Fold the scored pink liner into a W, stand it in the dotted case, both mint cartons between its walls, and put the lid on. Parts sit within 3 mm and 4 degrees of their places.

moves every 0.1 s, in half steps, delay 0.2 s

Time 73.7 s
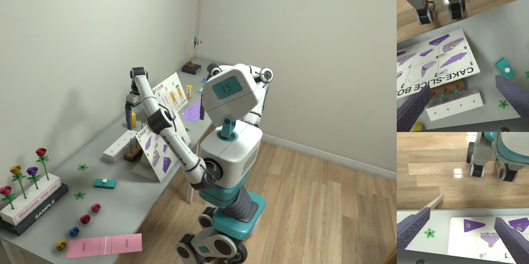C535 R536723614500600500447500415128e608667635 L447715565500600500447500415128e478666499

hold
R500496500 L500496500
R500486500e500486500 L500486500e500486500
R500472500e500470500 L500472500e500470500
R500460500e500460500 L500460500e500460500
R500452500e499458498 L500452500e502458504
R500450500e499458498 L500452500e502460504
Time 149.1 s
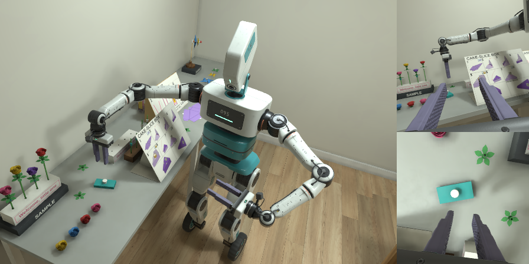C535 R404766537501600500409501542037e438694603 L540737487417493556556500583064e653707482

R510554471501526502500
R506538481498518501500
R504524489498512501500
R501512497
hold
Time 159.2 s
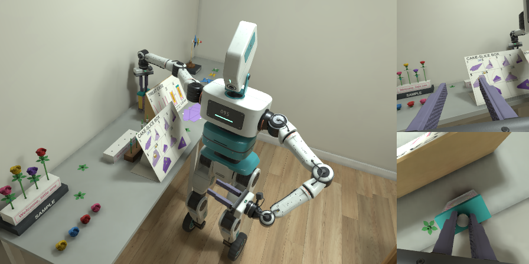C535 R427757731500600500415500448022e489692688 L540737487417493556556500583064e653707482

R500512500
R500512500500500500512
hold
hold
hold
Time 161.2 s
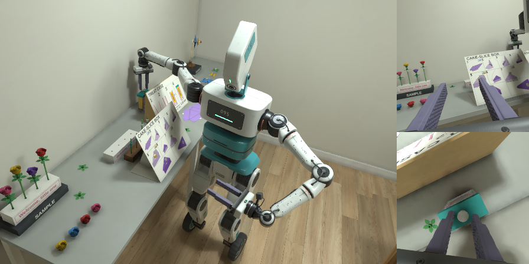C535 R428747730500600500415500448034e490687688 L540737487417493556556500583064e653707482

R512418488
R509436491
R506456495
R503478496
hold
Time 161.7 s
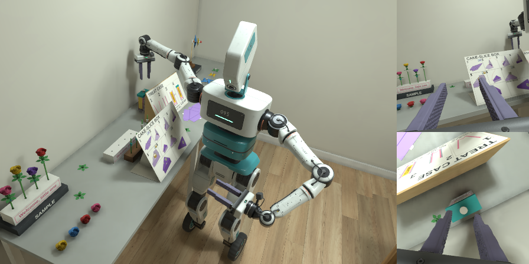C535 R430728727500600501415500448059e493678688 L540737487417493556556500583064e653707482

hold
hold
hold
hold
hold
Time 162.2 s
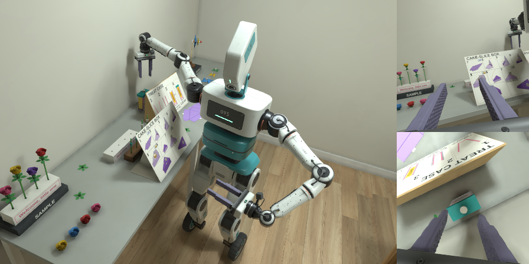C535 R431727727500600500415500448059e492677688 L540737487417493556556500583064e653707482

hold
hold
hold
hold
hold
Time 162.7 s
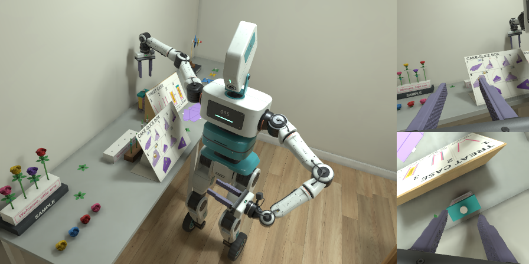C535 R431727727500600500415500448059e492677688 L540737487417493556556500583064e653707482

done
